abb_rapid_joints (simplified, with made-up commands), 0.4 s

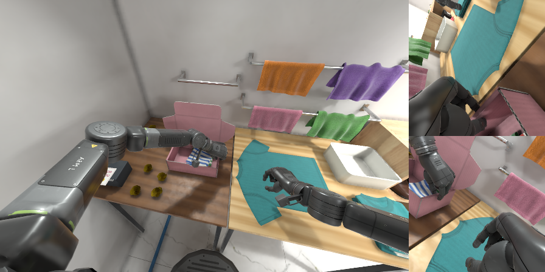R joints 55 70 -86 130 11 -43 82, 404 -197 902, 21 22 -95, 95 19 26, 8, tips 15 30 124, 15 64 125, 7 44 74, -10 40 66, -22 39 59. L joints 80 21 -108 72 105 -25 -60, 554 4 839, 38 -1 -93, 4 100 0, 0, tips 15 -37 124, 17 -57 125, 7 -45 62, -10 -43 56, -22 -41 51. Torso joints 337. Base. Head 8 42. Camera 82 10 1434, 72 10 -68, 14 -99 0
T_ROB_R: MoveAbsJ [55.0,70.4,-86.0,130.3,10.5,-43.3,81.8], v10, fine, tool0;
T_ROB_R: g_MoveTo 8.5;
T_ROB_R: Set_thumb [15.4,30.3,124.4];
T_ROB_R: Set_index [15.2,63.7,125.4];
T_ROB_R: Set_middle [6.6,43.9,74.4];
T_ROB_R: Set_ring [-10.1,39.9,65.9];
T_ROB_R: Set_little [-21.5,38.9,59.5];
T_ROB_L: MoveAbsJ [79.7,20.9,-108.3,72.4,104.6,-25.3,-59.6], v10, fine, tool0;
T_ROB_L: g_MoveTo 0.0;
T_ROB_L: Set_thumb [15.5,-36.9,124.4];
T_ROB_L: Set_index [16.5,-57.0,125.3];
T_ROB_L: Set_middle [6.6,-45.1,62.3];
T_ROB_L: Set_ring [-10.1,-42.6,55.7];
T_ROB_L: Set_little [-21.9,-41.4,50.8];
Set_torso [337.1];
Set_base [0.0,0.0,0.0];
Set_head [8.0,42.1];

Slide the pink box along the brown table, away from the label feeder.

T_ROB_R: MoveAbsJ [54.9,70.4,-86.0,130.3,10.4,-43.2,81.9], v10, fine, tool0;
T_ROB_R: g_MoveTo 8.7;
T_ROB_R: Set_thumb [15.3,30.4,124.4];
T_ROB_R: Set_index [15.3,64.3,124.9];
T_ROB_R: Set_ring [-10.2,40.1,65.5];
T_ROB_R: Set_little [-21.3,38.9,60.1];
T_ROB_L: MoveAbsJ [82.2,16.4,-113.2,74.2,101.0,-21.4,-50.5], v150, fine, tool0;
T_ROB_L: Set_thumb [16.1,-47.4,121.1];
T_ROB_L: Set_index [17.4,-48.5,122.3];
T_ROB_L: Set_middle [6.6,-45.1,62.2];
T_ROB_L: Set_ring [-10.2,-42.8,55.4];
T_ROB_L: Set_little [-21.4,-41.0,51.2];
Set_base [0.1,0.0,0.0];
